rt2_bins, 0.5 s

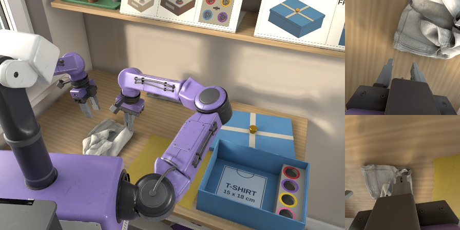R 515 -92 58, 4 13 -99, -30 -94 -13, 3. L 572 65 62, -6 -20 -98, -95 31 0, 44. Base. Camera -364 -311 841, 77 4 -64, 7 -100 1

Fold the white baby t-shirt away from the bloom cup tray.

0 123 107 125 156 118 128 241 128 128 128 128 128 128 136 128 128 128
